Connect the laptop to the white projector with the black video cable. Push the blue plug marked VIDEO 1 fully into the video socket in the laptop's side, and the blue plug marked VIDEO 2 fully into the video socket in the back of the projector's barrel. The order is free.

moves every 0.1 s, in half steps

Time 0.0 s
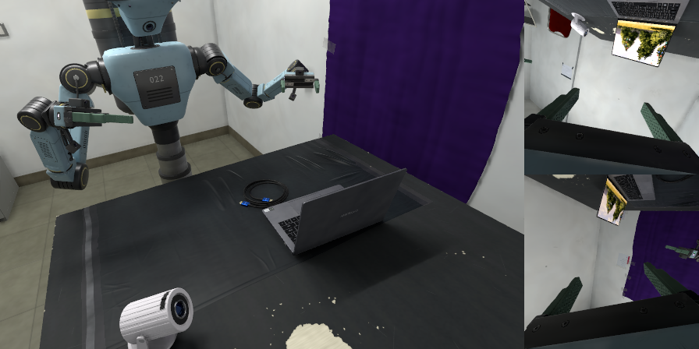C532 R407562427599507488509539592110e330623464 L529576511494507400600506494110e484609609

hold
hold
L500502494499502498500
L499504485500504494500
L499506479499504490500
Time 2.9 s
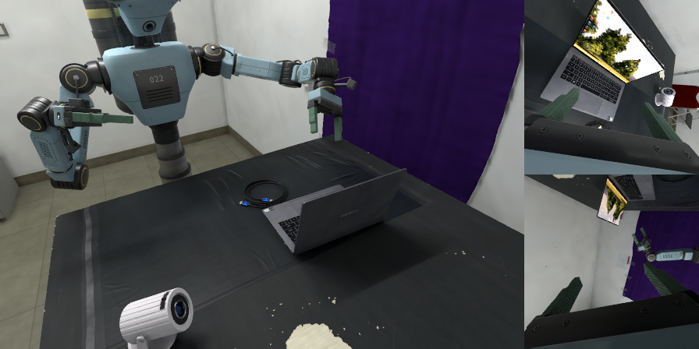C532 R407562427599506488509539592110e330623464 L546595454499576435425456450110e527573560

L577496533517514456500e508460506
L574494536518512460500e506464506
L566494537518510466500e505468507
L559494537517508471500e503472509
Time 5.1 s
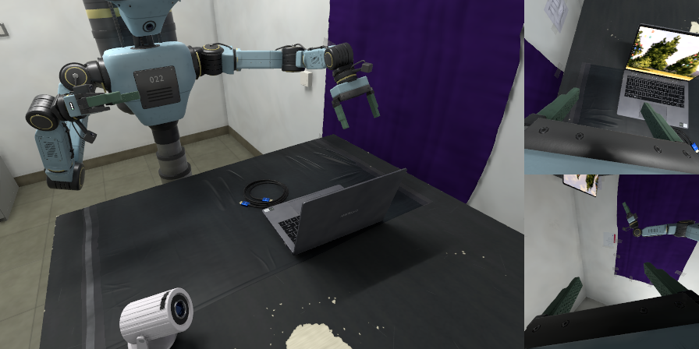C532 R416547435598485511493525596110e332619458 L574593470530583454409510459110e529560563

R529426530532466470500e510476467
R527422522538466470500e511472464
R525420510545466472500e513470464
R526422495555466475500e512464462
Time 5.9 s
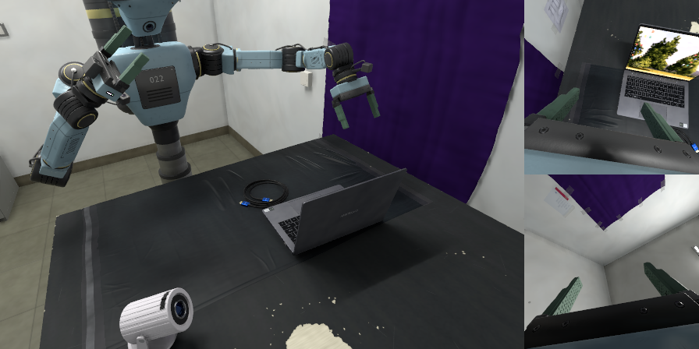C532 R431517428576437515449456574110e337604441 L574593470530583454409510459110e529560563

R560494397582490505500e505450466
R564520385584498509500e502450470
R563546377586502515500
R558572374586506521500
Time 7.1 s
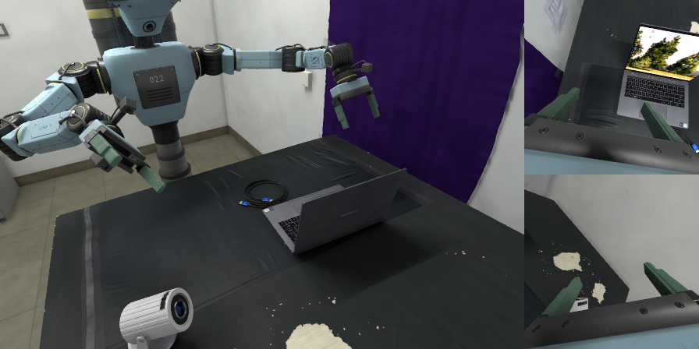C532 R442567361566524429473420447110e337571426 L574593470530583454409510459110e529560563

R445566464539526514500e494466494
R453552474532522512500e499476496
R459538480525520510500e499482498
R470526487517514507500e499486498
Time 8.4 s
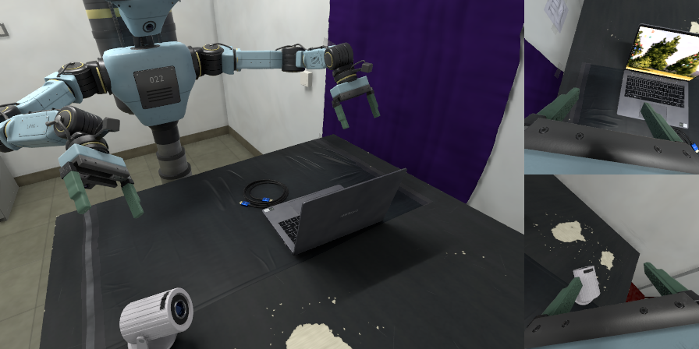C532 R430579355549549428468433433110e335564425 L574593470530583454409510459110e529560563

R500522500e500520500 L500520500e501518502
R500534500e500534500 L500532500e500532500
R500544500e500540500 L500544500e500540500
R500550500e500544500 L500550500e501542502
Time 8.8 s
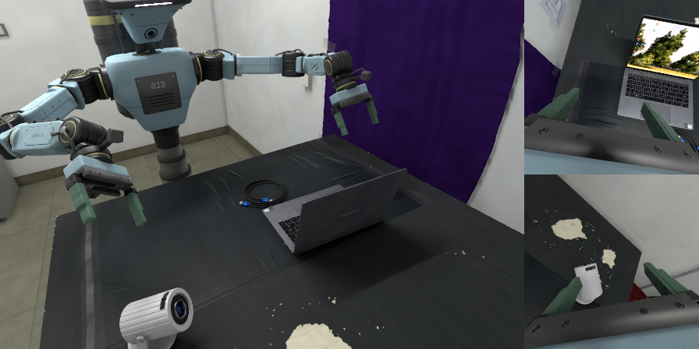C532 R430587355549549428468433433110e335571425 L574600470530584454409510459110e529566564

R500548500e500546500 L500548500e501544502
R500544500e500544500 L500544500e500544500
R500542500e500542500 L500542500e500542500
R500540500e500540500 L500540500e500540500
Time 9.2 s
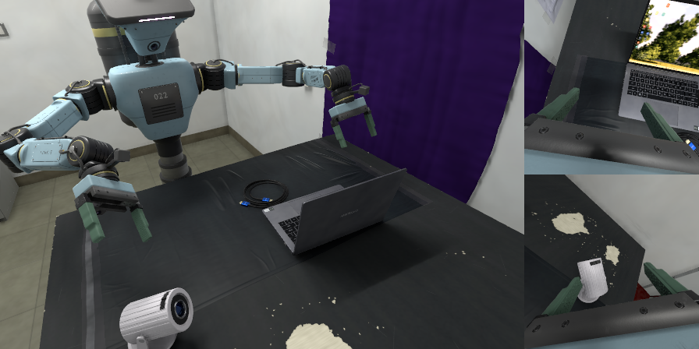C532 R430597355549549428468433433110e335581426 L574610470530583454409510459110e529576564

R500540500e500540500 L500540500e500540500
R500540500e500540500 L500540500e500540500
R500538500e500540500 L500540500e500540500
R500540500e500540500 L500540500e500542500
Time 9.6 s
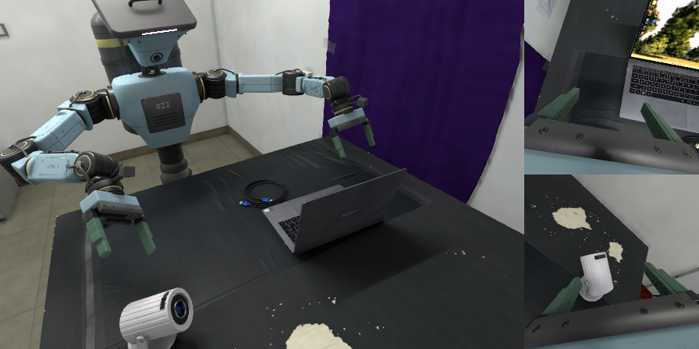C532 R430606355549549428468433433110e335590426 L574619470530583454409510459110e529585564

R500540500e500540500 L500538500e500542500
R500542500e500542500 L500542500e500542500
R500540500e500542500 L500542500e500542500
R500534500e500538500 L500534500e500540500
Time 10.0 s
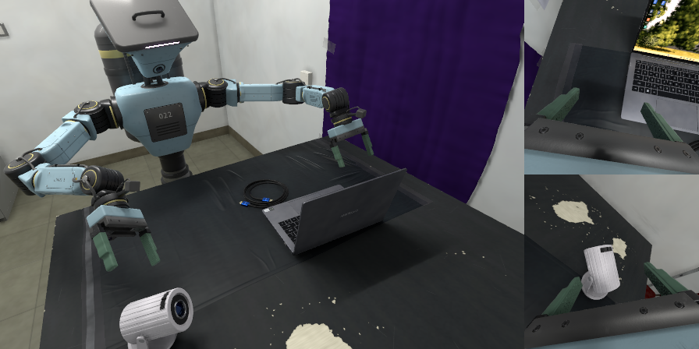C532 R430615355549549428468433433110e335599426 L574629470530583454409510459110e529594564

R500522500e502528499 L500520500e501532497
L500510500
hold
hold
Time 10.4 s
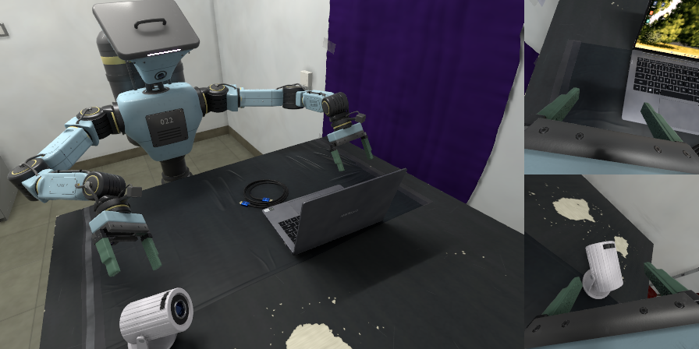C532 R430618355549549428468433433110e335603425 L574631470530583454409510459110e529599563

R500504500
hold
R502504499 L500502500500502500463
R509520490499500498500 L500512500
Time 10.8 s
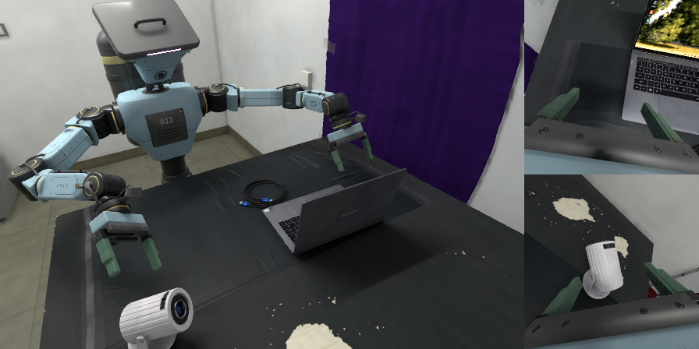C532 R430618355549549428468433433110e335603425 L574632470530583454409510460110e529599563

R520538478 L501524502500500500460
R525546474499500498500 L500532500500500500460
R527546474 L500532500500500500460
R524542473499500498500 L500530500500500500460
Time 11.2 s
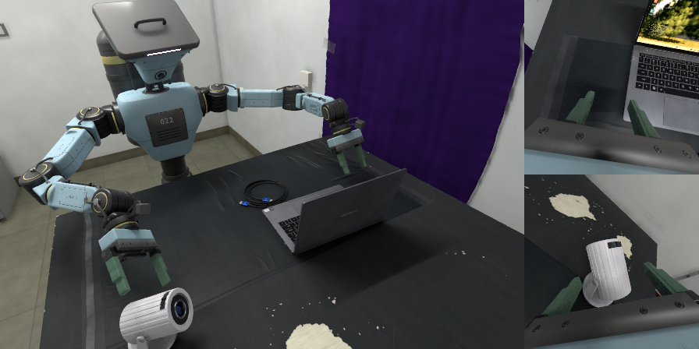C532 R435627349550548428467433433110e342607426 L574637470530583454409510460053e529600564

R524538473 L501530502500500500460
R524532471 L501518502500500500462
R522524467 L498510501
R521520469 L495516498
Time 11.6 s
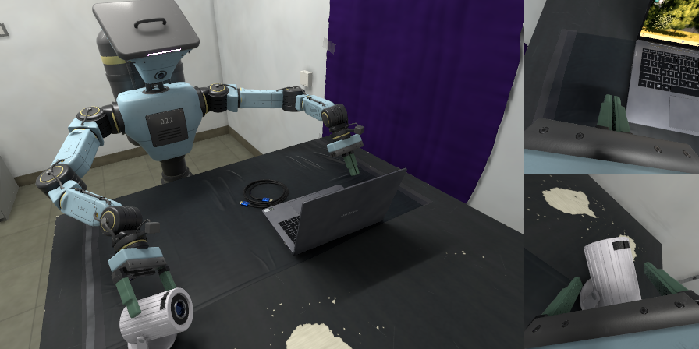C532 R440635343550548428467433433110e352609427 L574642471530583454409510460000e529601565

R519516474 L492530496
R512512481 L492538496
R506508487499500498460 L492540496
R504504494500500500460 L492536494
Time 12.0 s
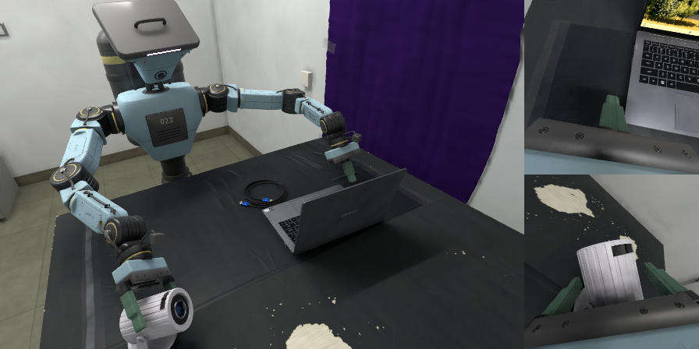C532 R443637338550547428467433433105e360609428 L572649470530583454409510460000e528604565

R502502499500500500460 L490532495
R500498500500500500460 L490524497
R498502501500500500490 L488518496
R500502500500500500490
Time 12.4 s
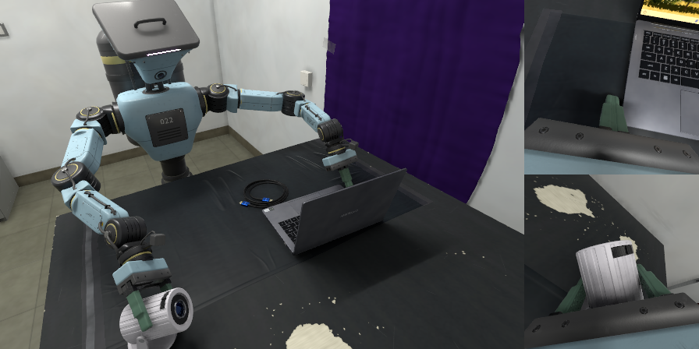C532 R444637338550547428467433433082e361609428 L570655469530583454409510460000e528605564

R500502500500500500490 L497502499
hold
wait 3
R500486500 L497500497
R499470504 L490500497500498500500
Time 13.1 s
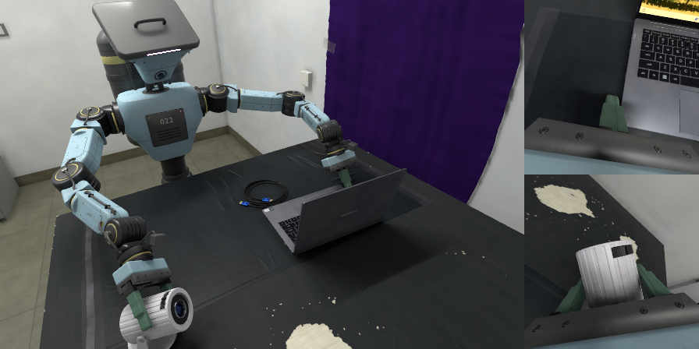C532 R444637338550548428467433433081e361609428 L569655469530583454409510460000e528606564

R493458522 L475500502500492500500
R484462546498498501500 L463500511501486502500
R477476569500496500500e420500489 L449502511501482504500
R472490586500494500500e415506493 L437502509502478506500e500492506
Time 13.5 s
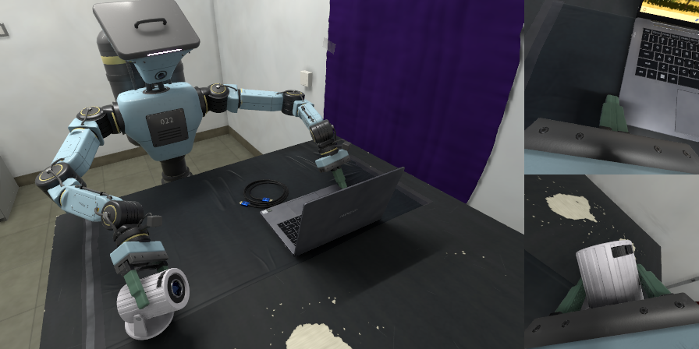C532 R441630347551547428468433433081e349608426 L564655470534584457414510451000e528605567

R471496595500494500500e420512500 L432502506500476506500
R470498597500494500500e430514505 L434502504500476506500
R470496597500494500500e435510508 L435502501501478508500
R471498595500494500500e444508509 L432502498499478509500
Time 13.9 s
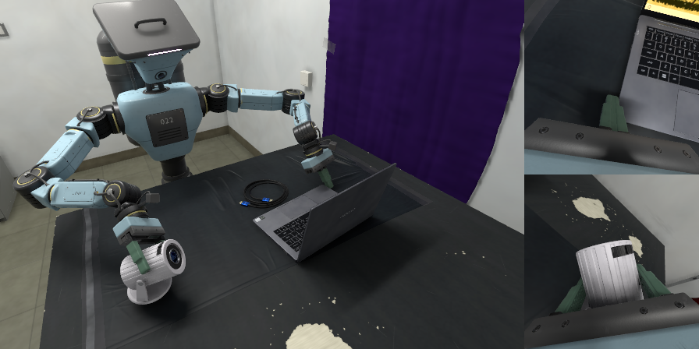C532 R434630368554547430471433432081e332611427 L552655473539585465424508435000e528604566

R472504586500494500500e453510510 L431502496498476507500
R476508572e461508509 L432504492500478506500
R487518543500498500500 L430504488500478506500
R497520516 L430504486500478506500
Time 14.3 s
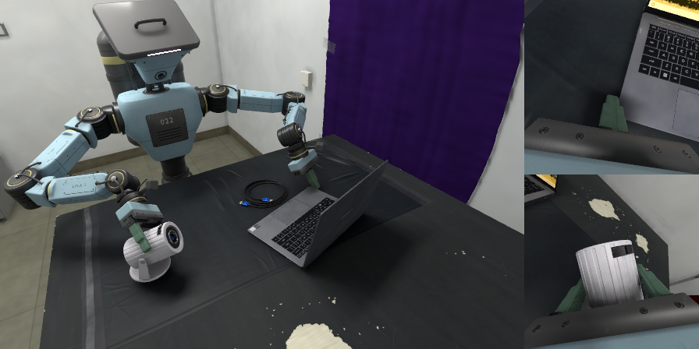C532 R429633384556547432472433431081e324613429 L539655472542586472437506422000e528606561

R499514503 L433502485502478506500
R498506501 L435502482502478506500
L445502483499482504500
L457502485499488504500
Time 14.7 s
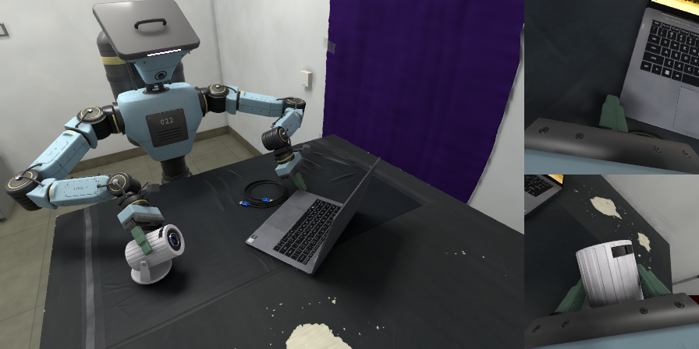C532 R429635384556548432473433431081e324614429 L528655471545587481451506413000e527609552

L471502489499494504500
hold
hold
hold
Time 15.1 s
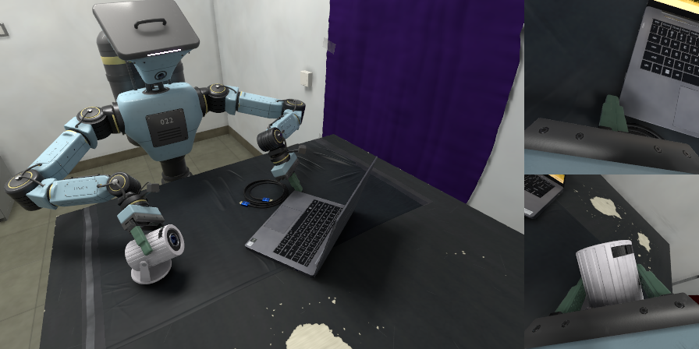C532 R429635384556547432473433431081e324614429 L526655470545588483454506411000e527610549

R500506500 L502502487499512503500
R498512501 L505502479498518501500
R500512500 L498502477498508501500
R499508498 L486502477498496501500
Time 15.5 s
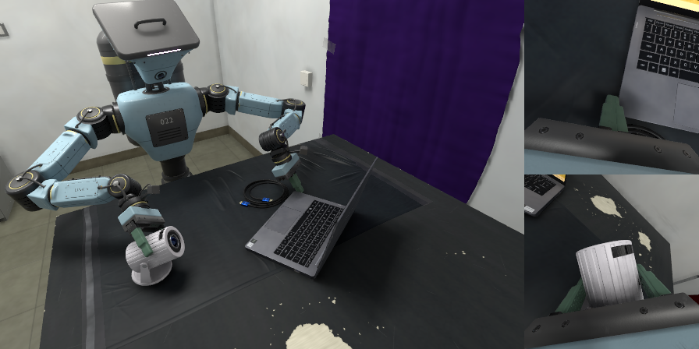C532 R429637384556547432473433431081e324615430 L526655468543588480448506415000e527610549

L477502476498492501500
L475502477498492501500
R500500500 L481502481
L490500489
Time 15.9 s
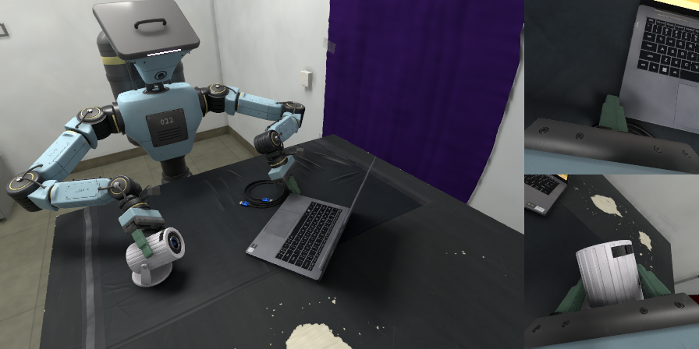C532 R429637384556547432473433431081e324615430 L523655465545588483453507412000e525611544

L497494499
L502484506
L503462508
L501444504499498503500
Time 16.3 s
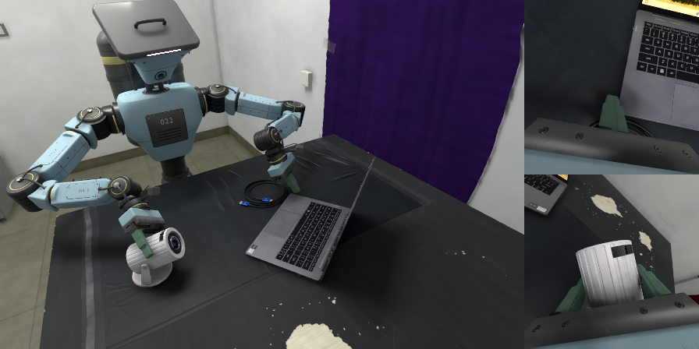C532 R429638384556547432473433431081e324615430 L523651466544588482453506412000e526610545

L488446496503498508500
L473460490507500514510
L463476483509500520508
L453492480511500526510e490492459
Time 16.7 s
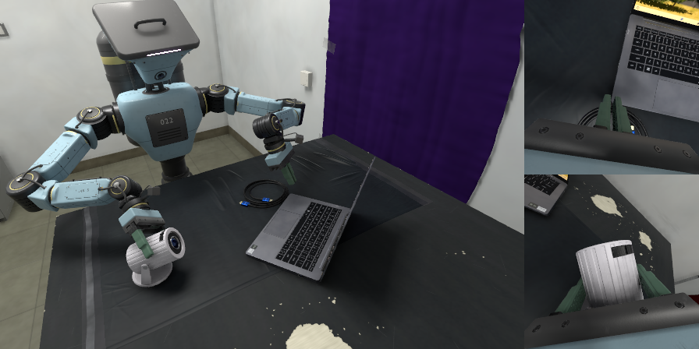C532 R429638384556547432473433431081e324615430 L518642464535593486453505412008e525607539

L446502478512498530500e487496456
L442508480513498531508e485496457
L440508480514500533500e486486458
L440508479514500533504e486486460
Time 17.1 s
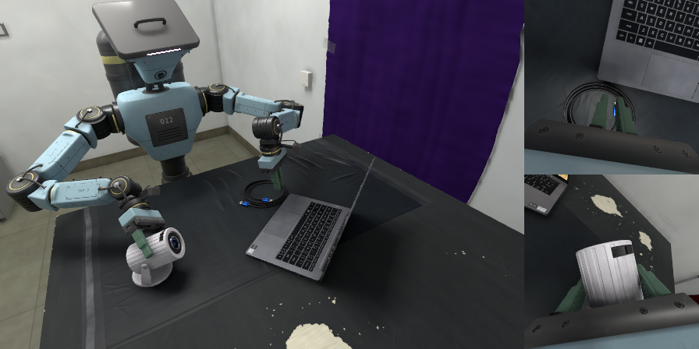C532 R429638384556547432473433431081e324615430 L505643459512599497453503412014e522605530

L442508478514498533500e481500458
L442508480516498533505e480504460
L442506478513500531500e480500460
L442506480513500531500
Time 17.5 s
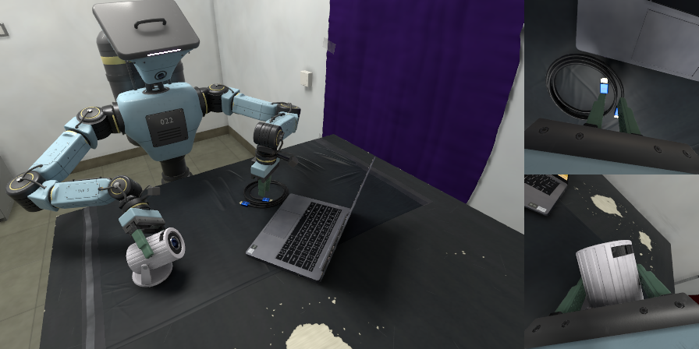C532 R429638384556547432473433431081e324615430 L492645454487599508454501411023e518604521

L454504484511498526500
L469504490508498516500
L483502493503500509500
L492500496502500506503
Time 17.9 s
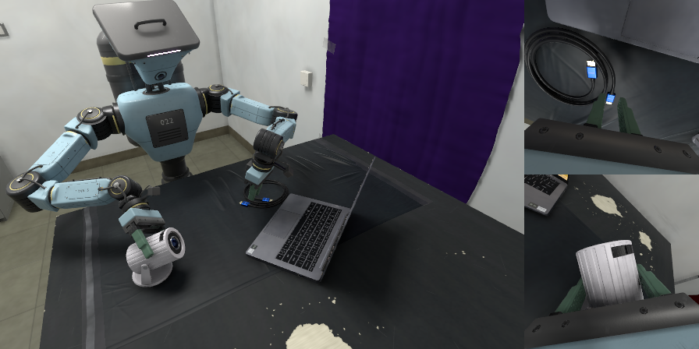C532 R429638384556547432473433431081e324616430 L485646452473595514454500411023e515607516

hold
hold
hold
hold
L477514512
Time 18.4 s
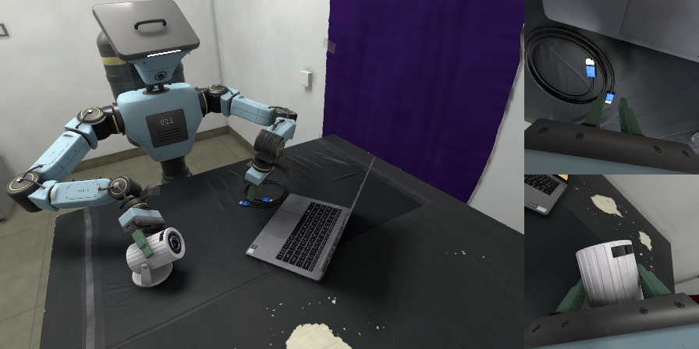C532 R429638384556547432473433431081e324616430 L484646452472595514454500411026e514607516

R500500500 L453526525501500504496
R498502501 L447528529
R498504501 L452526525501500504500
L468526517
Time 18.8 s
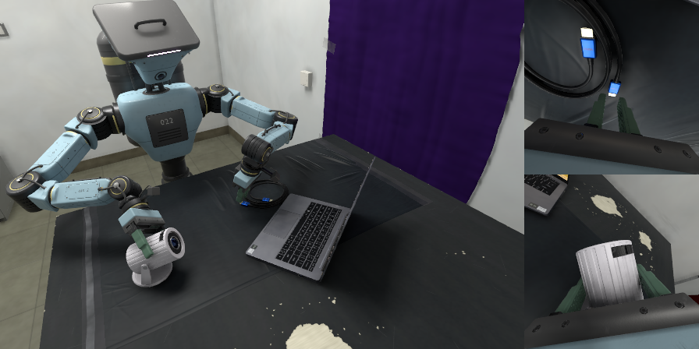C532 R429638384556547432472433431081e324616430 L473652458470594515454500411022e515612518

R500504500 L486526507
L496520501
L502514499
L505508496
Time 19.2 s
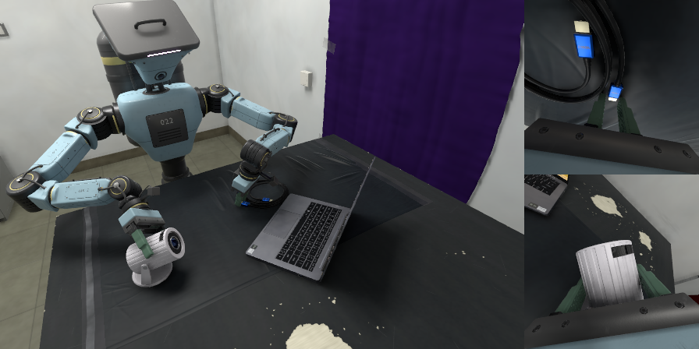C532 R429638384556547432473433431081e324616430 L472656458470594515454500411022e515614519

L506502494
L505502490
L500502487
L498500488
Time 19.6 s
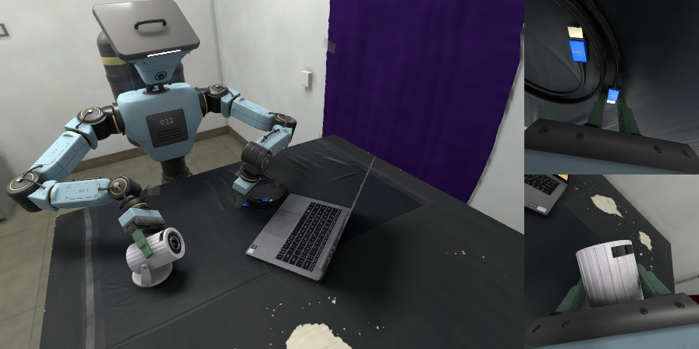C532 R429638384556547432473433431081e324616430 L473656456470594516454500411022e514614517

L499500490
L498500494
hold
L499500498
hold
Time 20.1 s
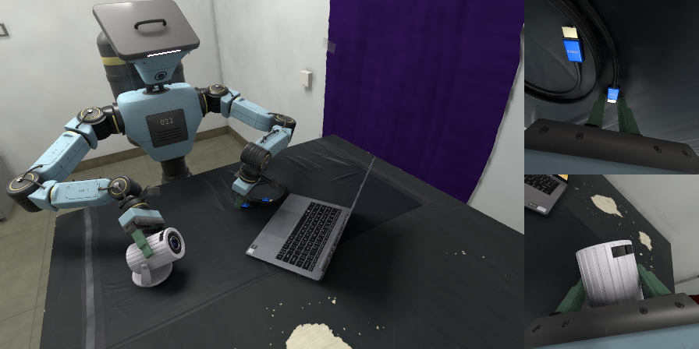C532 R429638384556547432473433431081e324616430 L472656455470594515454500411022e513614516

hold
hold
L506500498
R500502500 L513500495
L517500494
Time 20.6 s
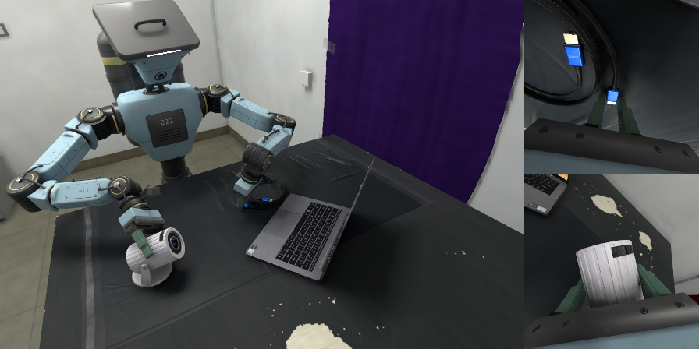C532 R429638384556547432473433431081e324616430 L474656454470594515454500411022e513614516

L518500492
L518502492
L514502493
hold
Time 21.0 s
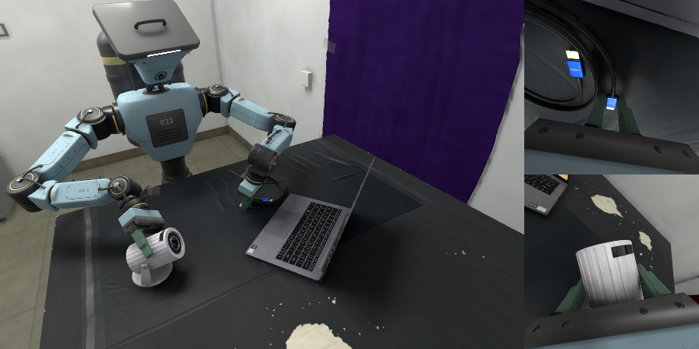C532 R429638384556547432473433431081e324616430 L478656452470594515454500411022e513613516

hold
L500500500500500500478
hold
hold
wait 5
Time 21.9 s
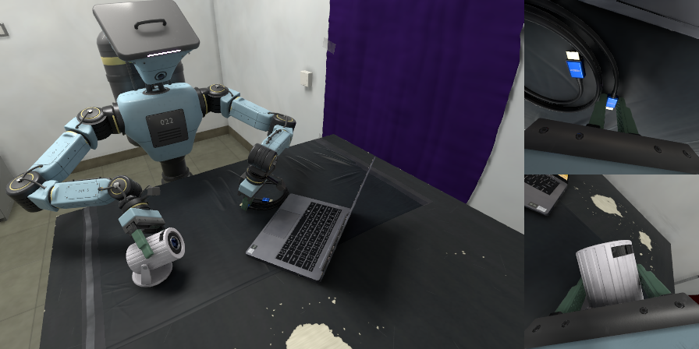C532 R429638384556547432473433431081e324616430 L478656452470594515454500411018e513613516

L503488497
L506474494500496500500
L517466494500488500500
L530464496500480500500
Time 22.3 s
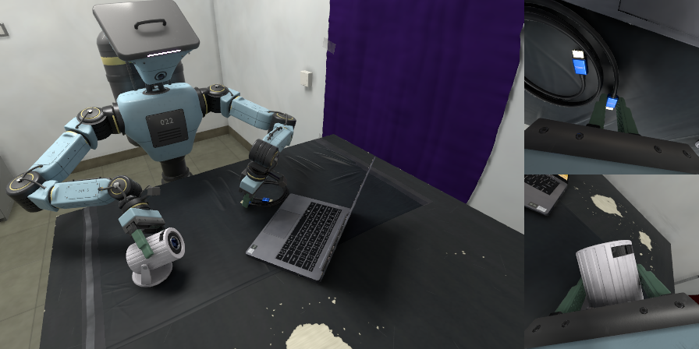C532 R429638384556547432473433431081e324616430 L479652452469594514458500409018e513611516

L544472498500472500500
L553482501500466500500
L559490501500464500500
L562494502500464500500e519490530
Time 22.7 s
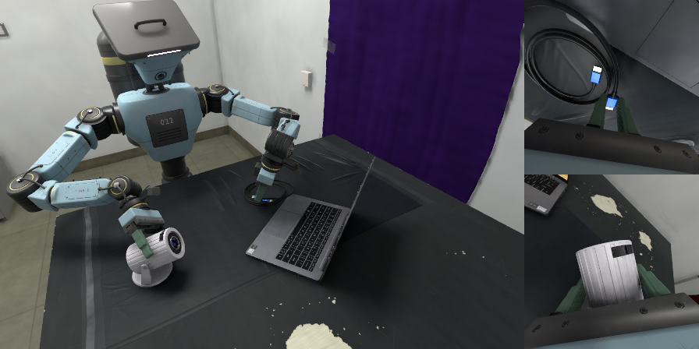C532 R429638384556547432473433431081e324616430 L491647451467594506481500402018e517609521

L562496502500464500500e519486530
L563498504500464500500e516492528
L565500505500464500500
L566500507500464500500
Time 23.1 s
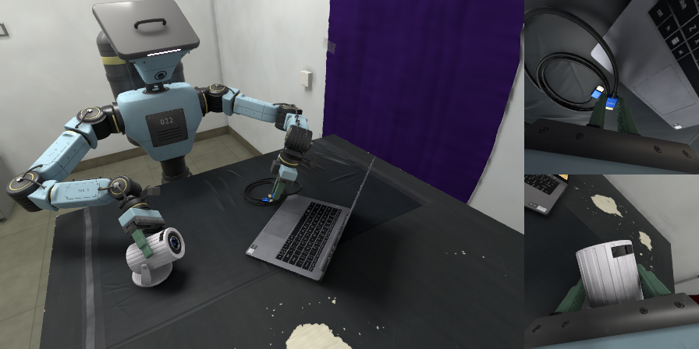C532 R429638384556547432473433431081e324615430 L505647452466594497509500400018e521607528

L568500508500464500500
L569500510502464499500
L572502511501464497500
L572502513499464498500
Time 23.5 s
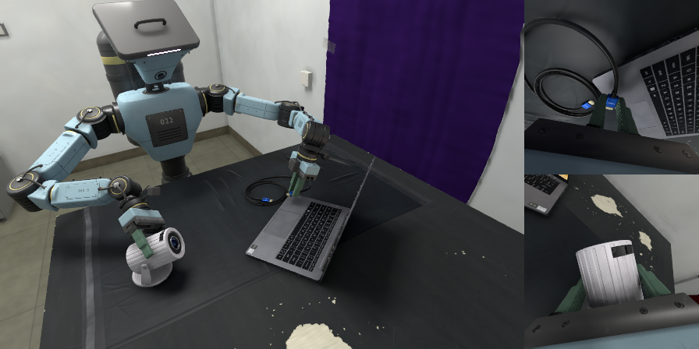C532 R429638384556547432473433431081e324615430 L520647454468594488537500407018e523607533

L575504516500462500500
L575506516500464500500
L575506516500464500500
L577506516500464500500
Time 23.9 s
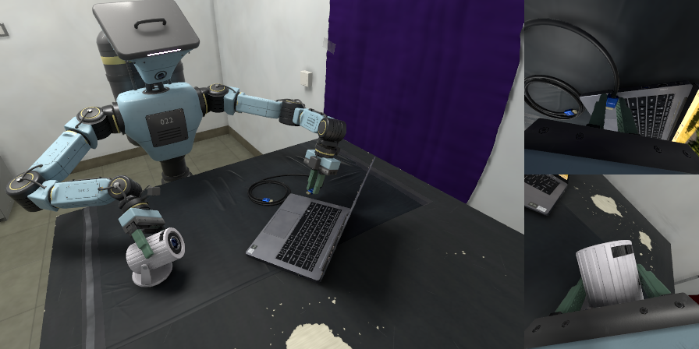C532 R429638384556547432473433431081e324615430 L537648458473594479561500421018e525606538

L580510512499464498500
L579512509501464497500e501490496
L579514507502464499500e497488486
L572516505500466500500
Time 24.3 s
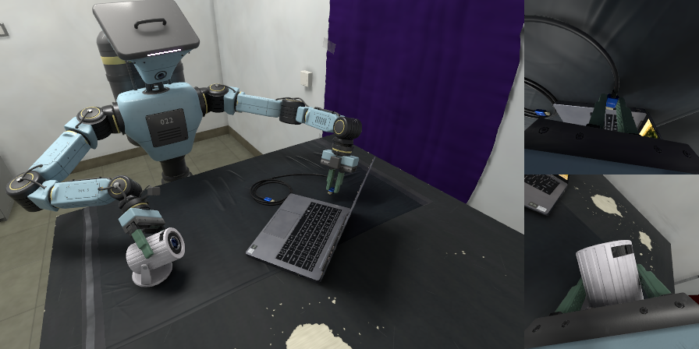C532 R429638384556548432473433431081e324615430 L555650460480594473581500441018e525605537

L549518494499476498500
L521520482499486498500
L503518478
L496514482500498500500
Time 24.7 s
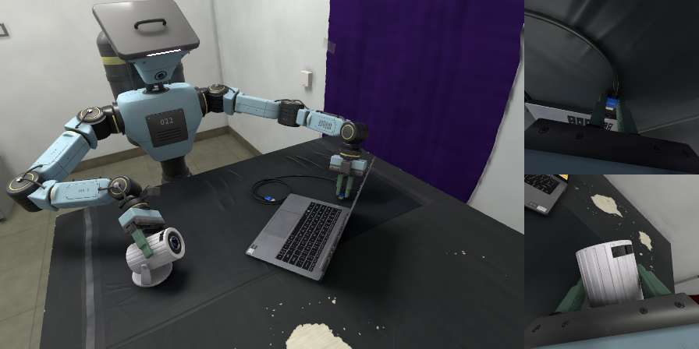C532 R429638384556548432473433431081e324615430 L561654457484594470588500452018e523605532

L494506489
L496504495
hold
hold
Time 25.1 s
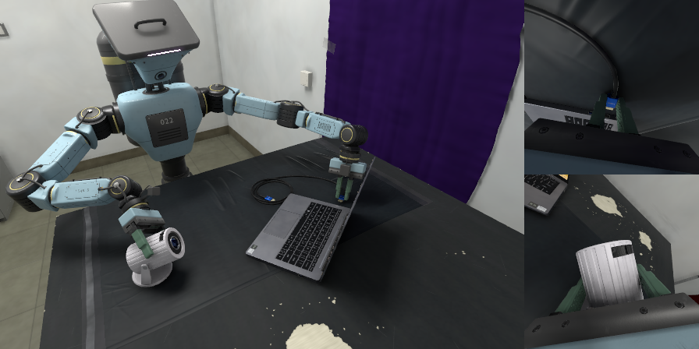C532 R429638384556548432473433431081e324615430 L560655456484594470588500453018e522606530

hold
L492502490
L486504479502500499500
L486502477
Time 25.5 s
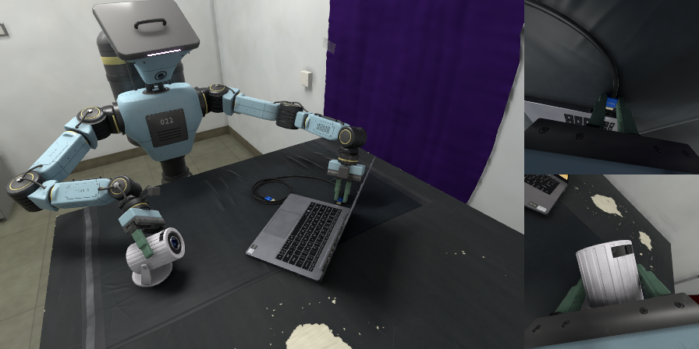C532 R429638384556548432473433431081e324615430 L558656453484594470588500453018e522606529

L489500481
L493500486
L496500489
hold
